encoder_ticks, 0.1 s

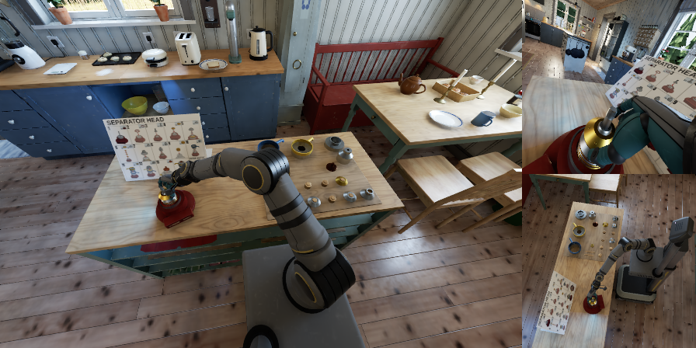R joints -24 50 27 82 41 9 -40, 444 475 118, -19 40 -90, 73 67 13, 35, tips 13 6 104, 13 71 105, 5 37 59. Torso joints 560. Base. Head -8 52. Camera 14 148 725, 61 -9 -79, -15 -99 0
1776,2616,2352,2985,2517,2151,1592,35,13,6,104,13,71,105,5,37,59,560,0,0,2048,1952,2640

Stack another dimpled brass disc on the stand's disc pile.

1676,2621,2215,2922,2501,2251,1704,32,12,9,104,13,69,105,5,37,59,560,0,0,2048,1952,2640
